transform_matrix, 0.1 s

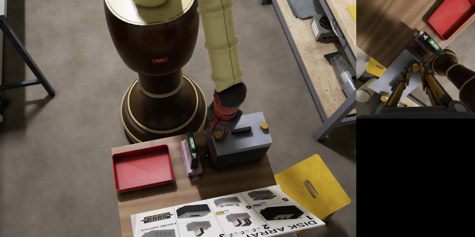R 566 156 218, -1 -2 -100, -66 -75 2, 23. Base. Camera 978 -26 1260, -42 5 -90, 15 99 -2
matrix: 0.749 -0.663 -0.007 0.566 -0.663 -0.749 -0.015 0.156 0.005 0.016 -1.000 0.218; gripper: 0.023
base: 0.000 0.000 0.000

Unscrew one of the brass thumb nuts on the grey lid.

matrix: 0.988 -0.157 -0.010 0.566 -0.157 -0.988 -0.011 0.159 -0.008 0.012 -1.000 0.221; gripper: 0.017
